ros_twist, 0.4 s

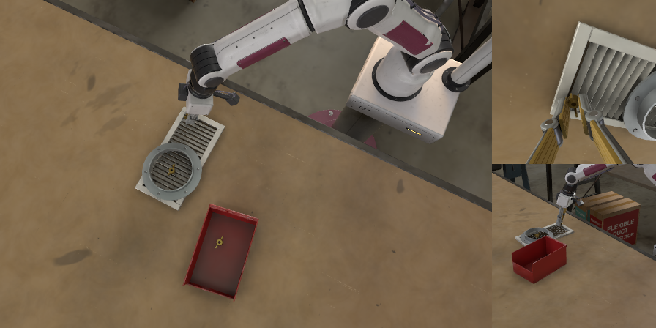R 465 -508 35, 14 -24 -96, 87 50 1, 15. Camera 751 -194 985, -23 -11 -97, -45 89 1

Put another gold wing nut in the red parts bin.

twist: {linear: {x: 0.001, y: 0.009, z: 0.045}, angular: {x: 0.00, y: 0.00, z: 0.01}}
gripper: {position: 0.000}
